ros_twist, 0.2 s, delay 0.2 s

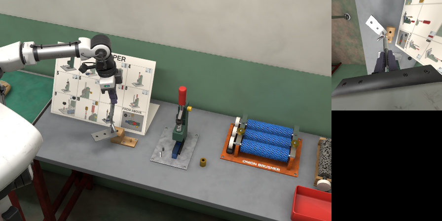R 706 20 242, 7 -9 -99, 81 58 0, 10. Base. Camera -159 -794 1291, 60 41 -69, 57 -82 1

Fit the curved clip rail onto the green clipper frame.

twist: {linear: {x: 0.142, y: -0.206, z: -0.032}, angular: {x: -0.14, y: -0.25, z: 1.12}}
gripper: {position: 0.000}
cmd_vel: {linear: {x: 0.000, y: 0.000}, angular: {z: 0.00}}
